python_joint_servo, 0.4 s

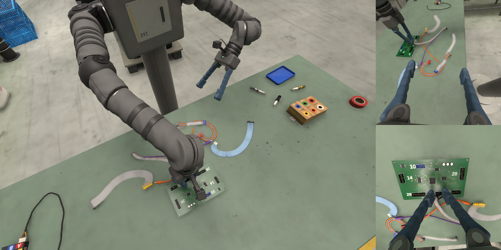R joints 94 11 -125 40 -88 90 -8, 703 -201 42, -4 -4 -100, 7 -100 4, 20. L joints 40 45 -38 125 -121 80 -62, 464 54 153, 19 -76 -63, -96 1 -29, 124. Camera 898 -252 692, -51 22 -83, 51 85 -9
right.servo_j([1.646, 0.198, -2.178, 0.691, -1.535, 1.572, -0.143])
right.gripper.move(0.020)
left.servo_j([0.693, 0.777, -0.663, 2.174, -2.117, 1.400, -1.084])
left.gripper.move(0.124)

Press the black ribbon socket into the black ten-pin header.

right.servo_j([1.668, 0.287, -2.139, 0.838, -1.535, 1.457, -0.054])
right.gripper.move(0.024)
